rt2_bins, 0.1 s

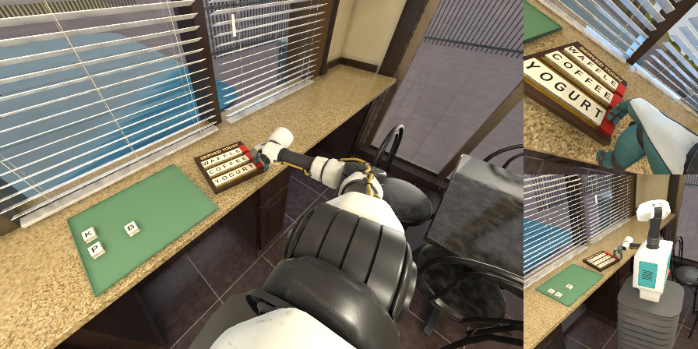R 408 -621 52, 0 0 -100, 92 -39 0, 56, tips 15 12 124, 24 83 126, 7 83 126, -10 40 66, -22 39 59. Base. Head -56 46. Camera 36 -74 676, 39 -57 -72, -83 -56 0

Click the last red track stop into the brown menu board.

0 128 128 127 128 128 128 107 128 128 128 128 128 128 128 128 128 128 128 128 128 128 128 128 128 128 128 128
